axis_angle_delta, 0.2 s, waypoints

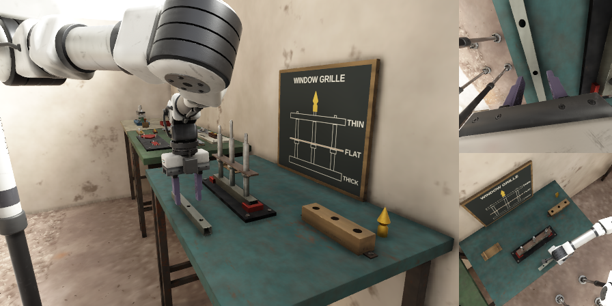R 522 44 46, 0 -1 -100, 100 4 0, 46. Base. Camera 340 -611 323, 41 88 -23, 90 -43 -2

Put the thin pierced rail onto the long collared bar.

position: 0.0 0.3 -0.8
base: 0.0 0.0 0.0
